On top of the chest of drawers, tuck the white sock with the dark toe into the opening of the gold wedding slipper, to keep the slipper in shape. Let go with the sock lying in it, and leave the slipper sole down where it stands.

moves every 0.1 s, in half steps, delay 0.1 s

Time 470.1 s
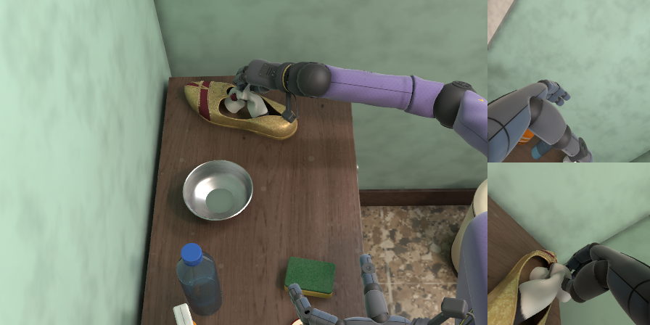C556 R488784489475587542414460532000t515536603i526551607m507551607e594762455 L517697335459510591591495542083t517511604i526408607m507408607e532733249

R509516480
R503520483
R499518484
R499514487
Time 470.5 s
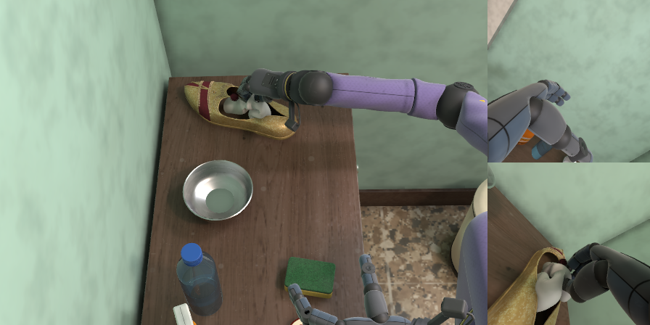C556 R490788485479589541412464532000t516536603i526551607m507551607e595764454 L517697335459510591591495542083t517511604i526408607m507408607e532733249

R500510489
R502504493
R501500496
hold
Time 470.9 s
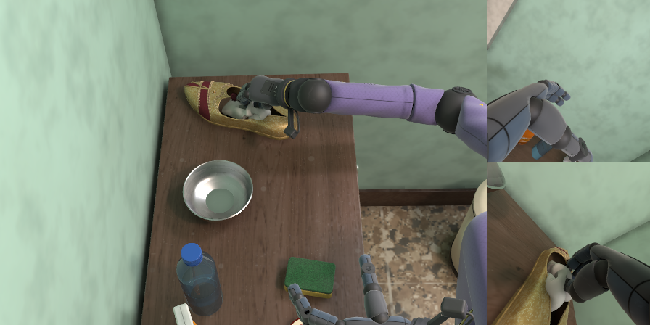C556 R489791484479589541412464532000t516536603i526551607m507551607e595765453 L517697335459510590591495542083t517511604i526408607m507408607e532733249

hold
hold
R501498499
R501502499
R501506499499502499500
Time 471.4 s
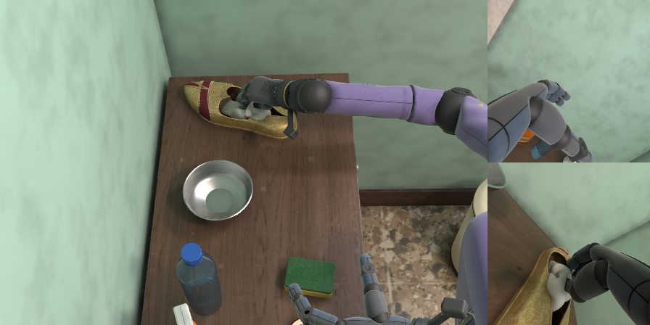C556 R489792484479589541412464532000t516536603i526551607m507551607e595766453 L517697335459510591591495542083t517511604i526408607m507408607e532733249

R501508499
R501508499500500500500
R501508499
R501506499
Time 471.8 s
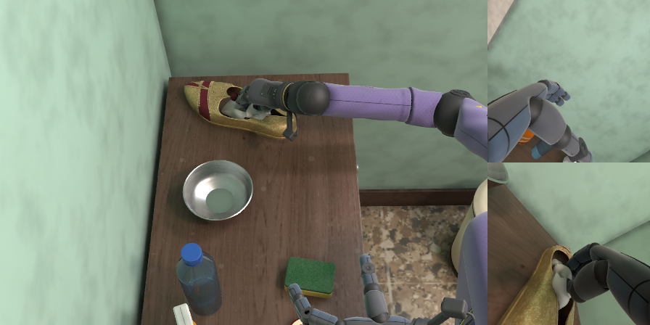C556 R489794484479589541412465532000t515536603i526551607m507551607e594767452 L517697335459510591591495542083t517511604i526408607m507408607e532733249

R500508497
R500508497
R500510500
R501508499
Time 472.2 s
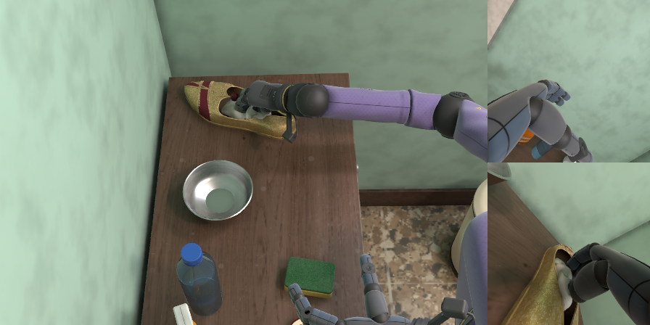C556 R488796484479589541412465532000t515536603i526551607m507551607e594767452 L517697335459510591591495542083t517511604i526408607m507408607e532733249

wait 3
R501500496t504519491i500483491m500491496
R500498497t502502499i500496497m500499498
R500498497t501490502i500504500m500505500
R500496497t501485502i500508500m500508500
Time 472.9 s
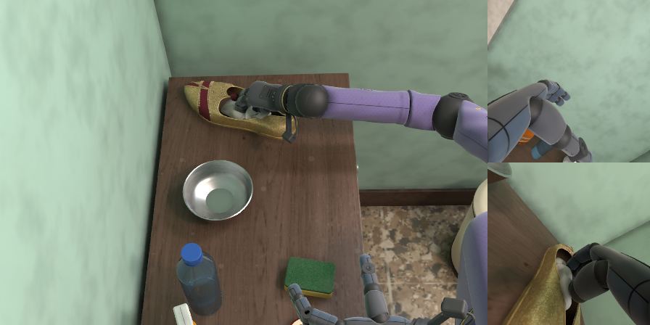C556 R488796484479589541412465532000t515536603i526551607m507551607e593768452 L517697335459510591591495542083t517511604i526408607m507408607e532733249

Rt502485502
Rt502484501i500507500m500507500
Rt502486501i500503500m500504500
Rt502488501i500502500
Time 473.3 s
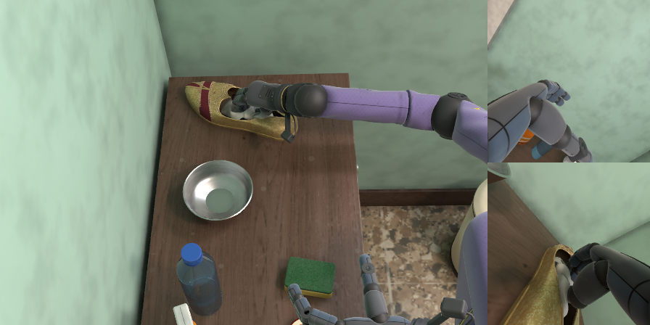C556 R488796484480589541412465532021t516523605i526559607m507559607e593768451 L517697335459510590591495542083t517511604i526408607m507408607e532733249

Ri500502500
Rt503492500i500503500m500503500
Rt503490499i500506500m500507500
R504494499i500507500m500507500
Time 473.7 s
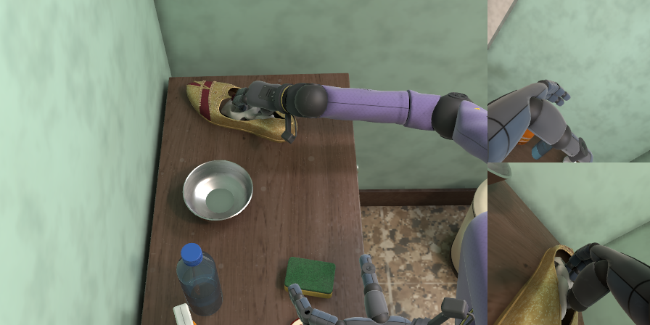C556 R488796484479589541412465532029t516516606i526560606m507560606e593768451 L517697334459510591591495542083t517511604i526408607m507408607e532733249

R504492499t502492500i500508501m500508501
R506486497
R507480496t501495500i500502500m500501500
R509472494t500499500
